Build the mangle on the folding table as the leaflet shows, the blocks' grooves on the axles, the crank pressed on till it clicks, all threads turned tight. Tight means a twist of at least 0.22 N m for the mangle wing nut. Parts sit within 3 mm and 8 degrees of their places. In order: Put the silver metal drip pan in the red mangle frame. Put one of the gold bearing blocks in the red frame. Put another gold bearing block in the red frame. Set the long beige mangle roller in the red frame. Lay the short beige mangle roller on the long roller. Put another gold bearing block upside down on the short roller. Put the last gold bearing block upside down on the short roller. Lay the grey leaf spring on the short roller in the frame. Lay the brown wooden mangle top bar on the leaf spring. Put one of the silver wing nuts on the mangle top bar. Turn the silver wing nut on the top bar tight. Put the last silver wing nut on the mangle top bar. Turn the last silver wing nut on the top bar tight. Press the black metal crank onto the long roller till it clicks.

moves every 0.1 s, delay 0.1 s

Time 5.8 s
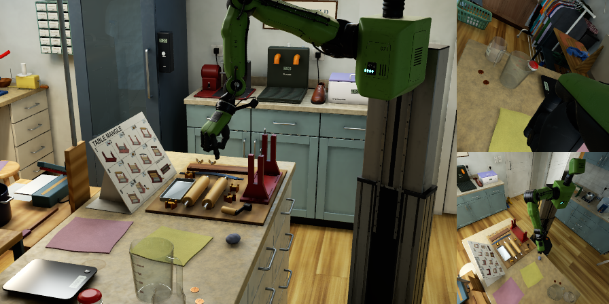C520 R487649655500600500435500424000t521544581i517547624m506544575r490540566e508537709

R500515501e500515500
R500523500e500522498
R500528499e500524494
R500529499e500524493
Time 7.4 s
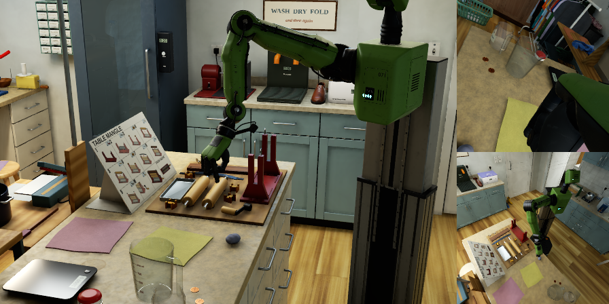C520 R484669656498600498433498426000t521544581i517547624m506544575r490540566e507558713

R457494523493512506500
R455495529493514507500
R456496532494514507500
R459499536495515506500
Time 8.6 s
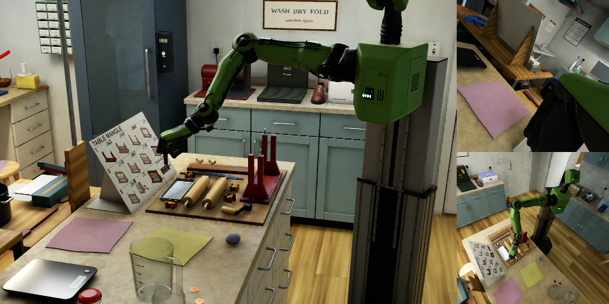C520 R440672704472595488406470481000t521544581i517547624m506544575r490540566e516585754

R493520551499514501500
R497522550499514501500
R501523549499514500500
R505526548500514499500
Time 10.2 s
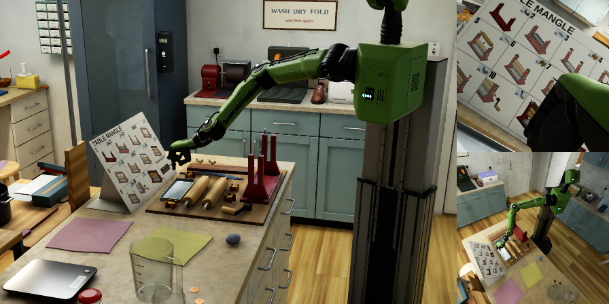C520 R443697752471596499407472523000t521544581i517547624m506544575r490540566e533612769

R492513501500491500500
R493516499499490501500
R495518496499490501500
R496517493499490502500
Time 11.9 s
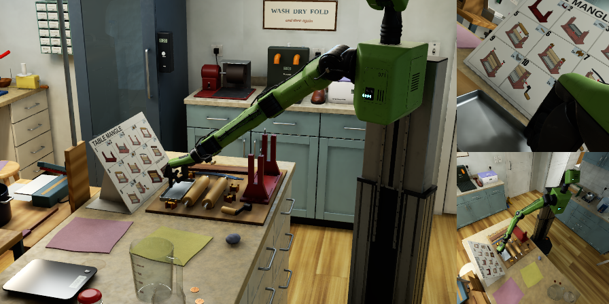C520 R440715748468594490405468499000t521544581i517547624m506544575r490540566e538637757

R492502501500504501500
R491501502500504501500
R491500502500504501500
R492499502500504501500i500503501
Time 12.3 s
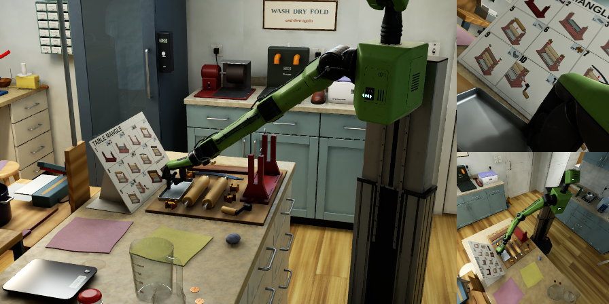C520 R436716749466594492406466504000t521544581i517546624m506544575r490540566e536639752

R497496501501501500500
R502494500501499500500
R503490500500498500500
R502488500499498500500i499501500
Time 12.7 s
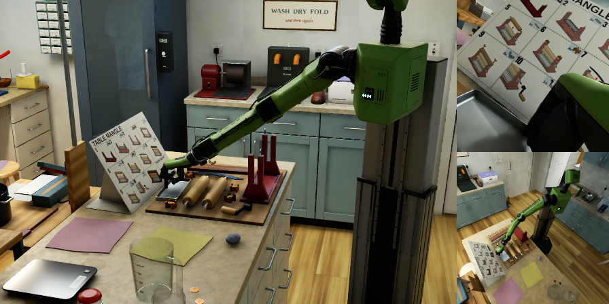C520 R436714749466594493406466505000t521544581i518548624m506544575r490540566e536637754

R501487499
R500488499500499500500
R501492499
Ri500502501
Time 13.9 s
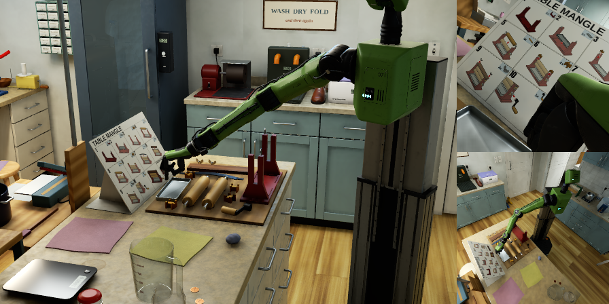C520 R436705749468594492405468503000t521544580i518548625m506544575r490540566e536627763

R502491499500500499500
hold
R501498501
hold
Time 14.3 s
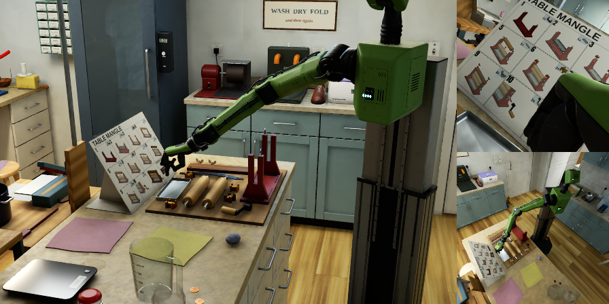C520 R437702749469595492405469504000t521544580i518548625m506544575r490540566e535624765

hold
hold
Rt500501508i499509503m500500504r500500501
Rt498492529i499528505m499505522r500498513
Rt496468542i501543502m498528543r499508537
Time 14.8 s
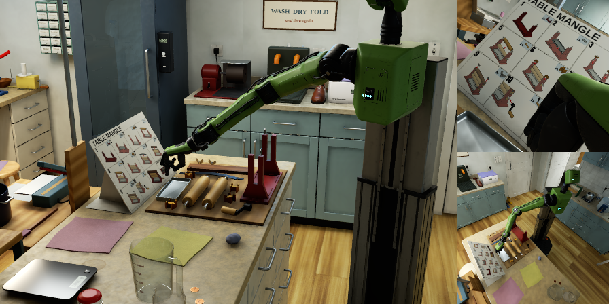C520 R437701749469595492405469504000t520544590i517556627m505544581r490539569e535623765

Rt495450535i503549498m499551544r497544554
Rt497456517i502533496m501552528r498561543
Rt498471501i503520495m499532510r499553519
Rt499487497m499519500r500528501
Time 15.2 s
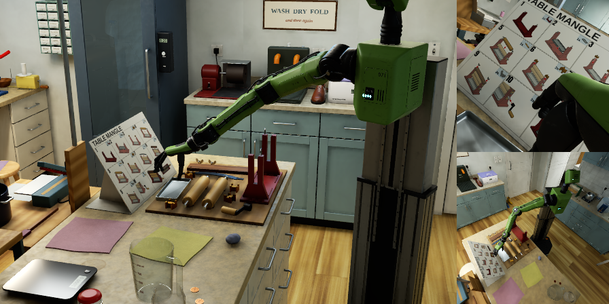C520 R437702749469595492405469504089t516495625i519602625m505597626r488593624e535623765

Rr500514497
Rm500507499
hold
hold
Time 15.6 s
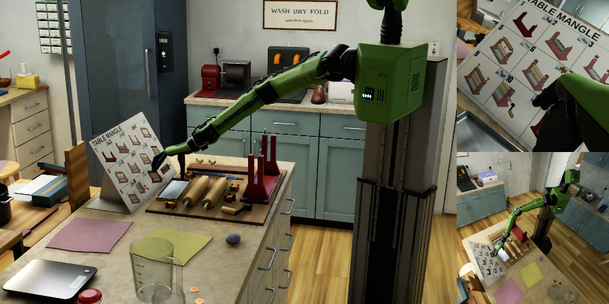C520 R437702749469595492405469504096t515488623i521601626m504607625r488607621e535623765

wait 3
R497499490497502501500t500501500i500504499m500499500r500499500
R493498480493504502500
R488494468489505503500
R484490461486506504500
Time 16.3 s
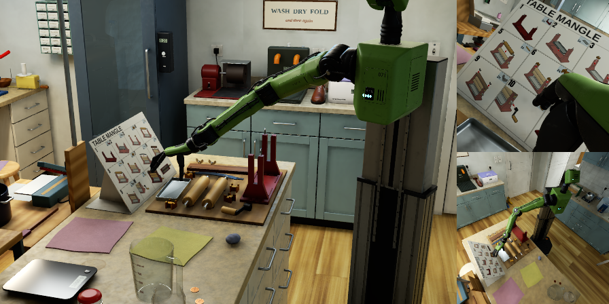C520 R435701744467593487406468509096t515489623i521604625m504606625r488606621e535627762

R481486456486506505500
R480483456487505505500
R479479456487504505500
R480476457488503505500
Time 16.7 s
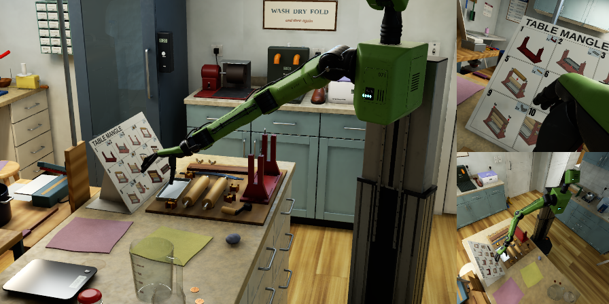C520 R427694725459587471409465523096t515489623i521604625m504606625r488606621e532633754

R481473458490501505500
R482470460491500506500
R482467462493499506500
R482464464494499506500
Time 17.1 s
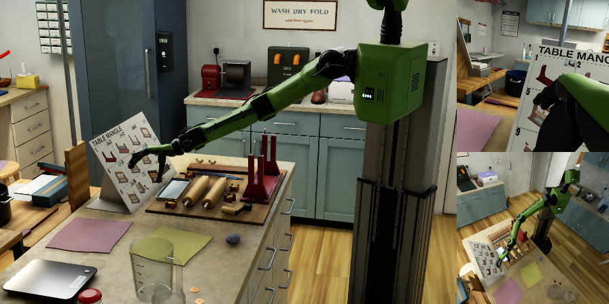C520 R419683707452578460413462530096t515489623i521604625m504606625r488606621e528636745

R483463466495499506500
R485462467496498507500
R486460467496497507500
R489460468496497507500
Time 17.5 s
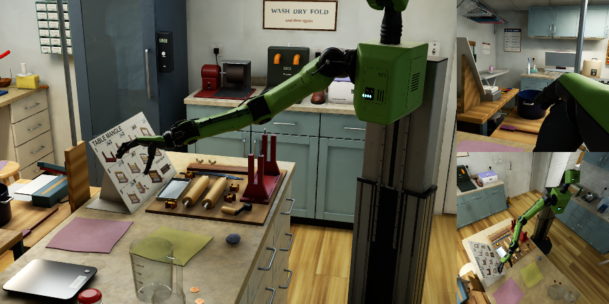C520 R411667693446571454416456531096t515489623i521604625m504606625r488606621e524636737

R492464470496498506500
R494469473497498505500
R496477479497498503500
R498484484497499502500
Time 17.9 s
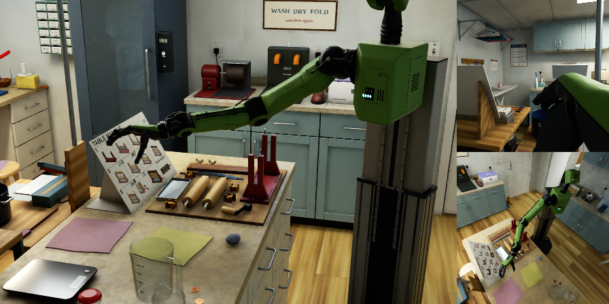C520 R408652680443564449418451530096t515489623i521604625m504606625r488606621e521635731

R500491492
hold
R500499500
hold
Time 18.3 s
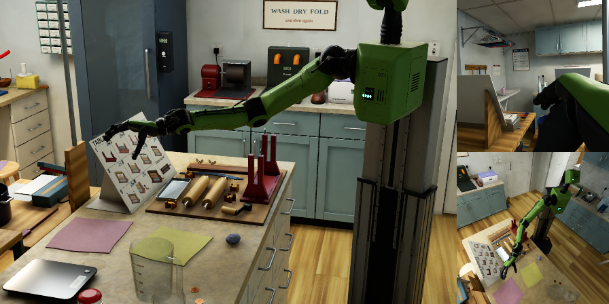C520 R408649677442562447419451531096t515489623i521604625m504606625r488606621e521635730

hold
B500500494
B500500484
B500500470
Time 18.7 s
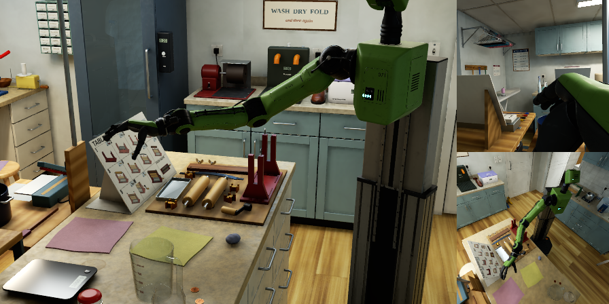C520 R407649679442562448419451532096t515489623i521604625m504606625r488606621e521635732

R500500503 B500500458
B500500446
R501499503 B500500437
B500500430
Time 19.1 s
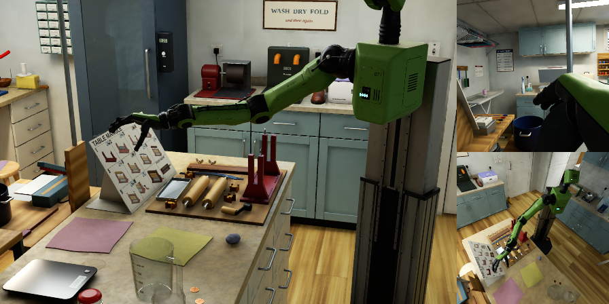C520 R407649710435562456424451542096t515489623i521604625m504606625r488606621e528635748

R501499501 B500500425
B500500422
B500500421
R500500500 B500500422
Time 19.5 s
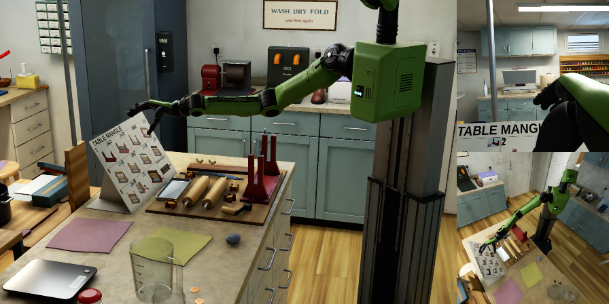C520 R416649759427562471435451558096t515489623i521604625m504606625r488606621e543635770

B500500426
B500500432
B500500440
B500500449
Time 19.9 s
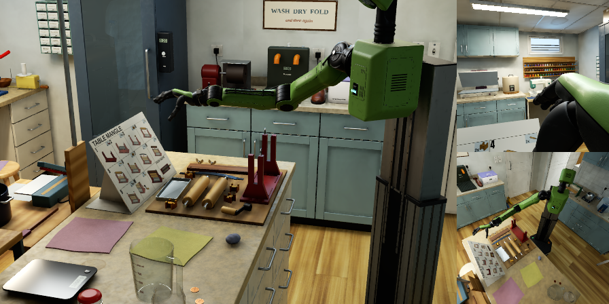C520 R435649803422562487449451570096t515489623i521604625m504606625r488606621e560635786

R499499498 B500500461
B500500473
B500500486
R498500498
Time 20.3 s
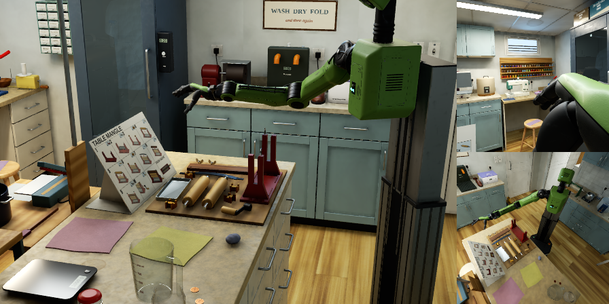C520 R447649823422562495457451575096t515489623i521604625m504606625r488606621e568635792

hold
hold
hold
hold
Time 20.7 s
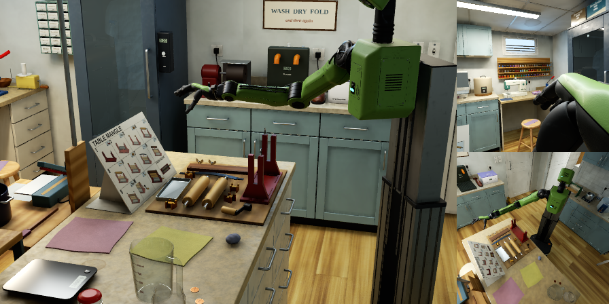C520 R447649823422562496457451575096t515489623i521604625m504606625r488606621e568635792

R500500500
R500504499e500504500
R500511499e500512500
R500520500e500519500
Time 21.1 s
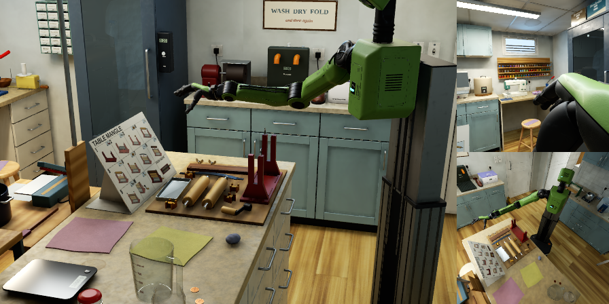C520 R447650822422562495457451575096t515489623i521604625m504606625r488606621e568637791

R500526500e500523499
R500528500e500524499
R500525500e500523499
R500523499e500522500
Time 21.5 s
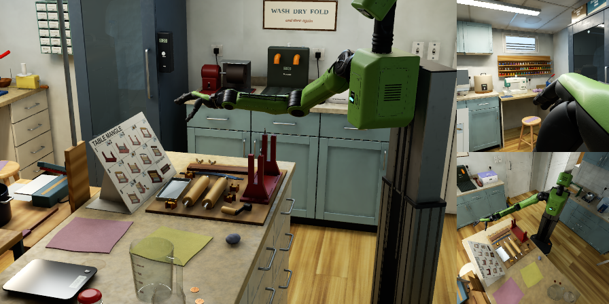C520 R447661823422562495456451575096t515489623i521604625m504606625r488606621e567647791

R500521499e500522500
R500517499e501521502
R500508500e501512502
hold
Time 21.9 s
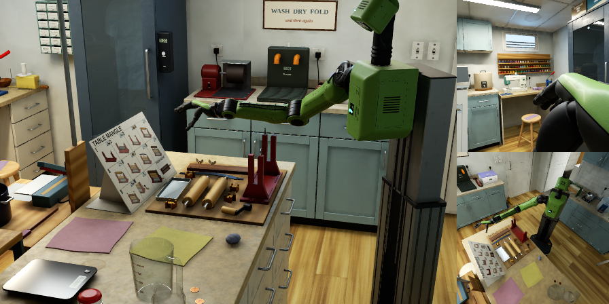C520 R447669822422562495456451575096t515489623i521604625m504606625r488606621e568656791

hold
hold
hold
hold
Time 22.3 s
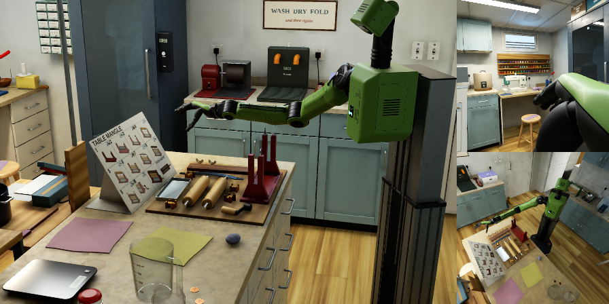C520 R447669823422562496457451575096t515489623i521604625m504606625r488606621e568655791

R494492495501500500500
R488483489
R483471485502500502500
R481464483502500503500
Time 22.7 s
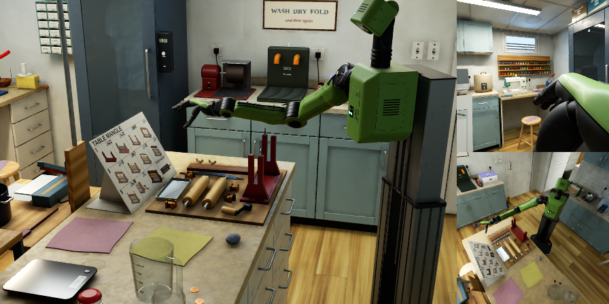C520 R443663819421561497457449575096t515489623i521604625m504606625r488606621e563655789

R481458482502499504500
R481460479502499503500
R480473472503499498500
R480490465503499492500
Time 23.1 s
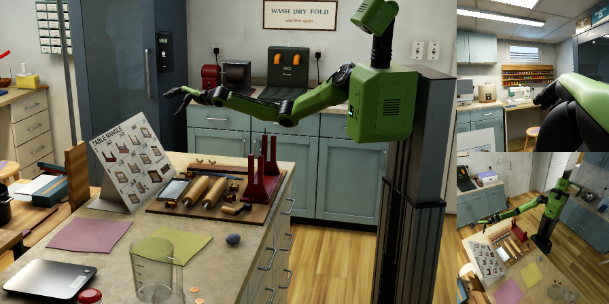C520 R434647810420560498457446572096t515489623i521604625m504606625r488606621e554652783

R484512463503498487500
R489527464503497484500
R494536465503496483500
R497537466503495484500
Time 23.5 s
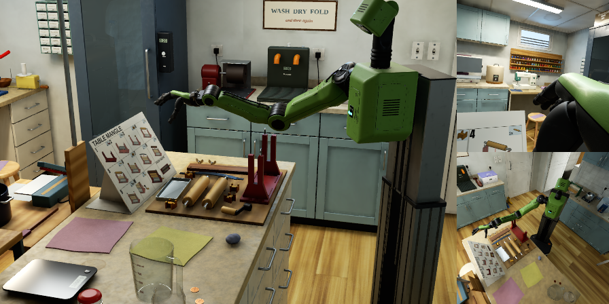C520 R430657795435576497443453568096t515489623i521604625m504606625r488606621e546653772

R499537465503494484500
R500537464503493484500
R502537463504492485500
R504536463504491486500
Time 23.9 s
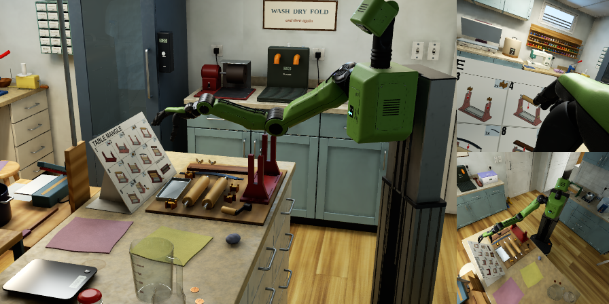C520 R430673780454589496428465560096t515489623i521604625m504606625r488606621e543656762

R506535463504491486500
R507533463504490486500
R508532463504489486500
R509531465504489486500
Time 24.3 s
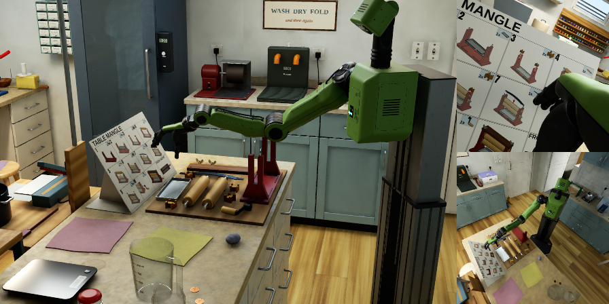C520 R434688765473596496414478546096t515489623i521604625m504606625r488606621e541658754

R511530467504489487500
R512529469505489488500
R512526473504489490500
R511521479504491491500
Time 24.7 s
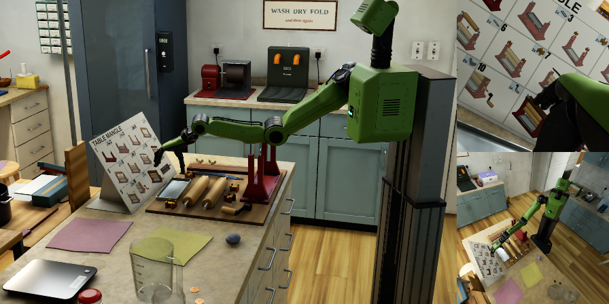C520 R439700752491600500405492530096t515489623i521604625m504606625r488606621e541659747

R509516484503493493500
R507511489502495495500
R504506494501497497500
R501502498
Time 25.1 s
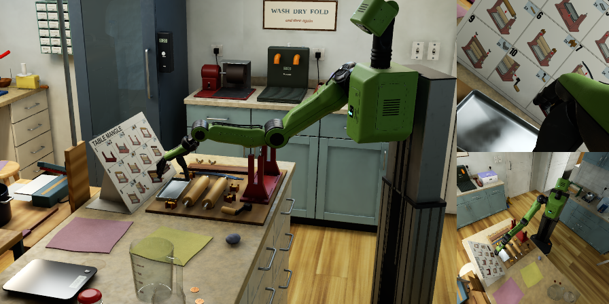C520 R443706747499600502403498522096t515489623i521604625m504606625r488606621e541660744

hold
hold
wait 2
R500507499
R500514498
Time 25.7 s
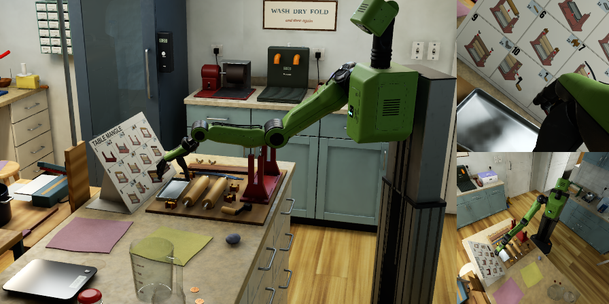C520 R443706747499600502403498522096t515489623i521604625m504606625r488606621e541660744

R500518498499500500500
R499517498
R500515499
R500513500500499501500
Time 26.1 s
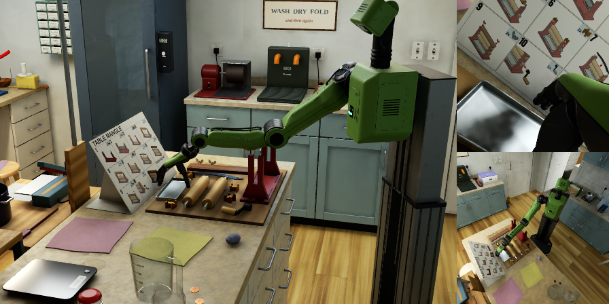C520 R442714746499600501402499522096t515489623i521604625m504606625r488606621e540660743

R500508500
R500503500500500500500
hold
hold
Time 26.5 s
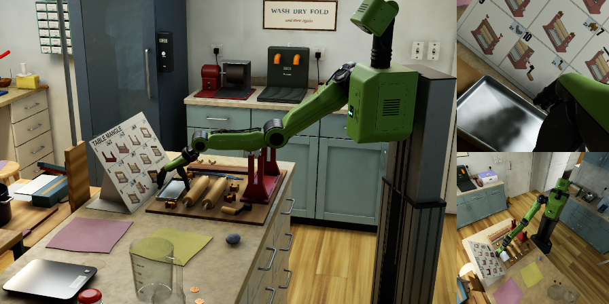C520 R442716747499600501402498522096t515489623i521604625m504606625r488606621e540660743

Rt500507502i500497501m500496500r500496500
Rt500510501i500488500m500488500r500487500
Ri500488500m500487500r500487500
Rt500506500i500490499m500488500r500489500
Rt500500501i500504500m500495500
